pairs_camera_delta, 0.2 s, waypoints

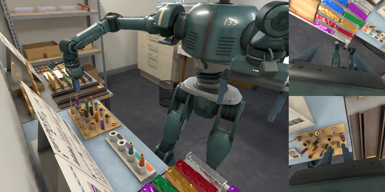R -334 -36 907, -2 86 50, -58 -42 70, 30. L 254 28 465, -2 86 51, -80 -32 51, 110. Base. Camera 1355, 2 -86 -51

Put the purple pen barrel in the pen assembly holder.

R: position x=-18 y=+3 z=+25 rotation rx=+0.1 ry=-0.1 rz=+0.2 | L: position x=+0 y=+0 z=+0 | base forward=+0 left=+0 turn_left=+0.0
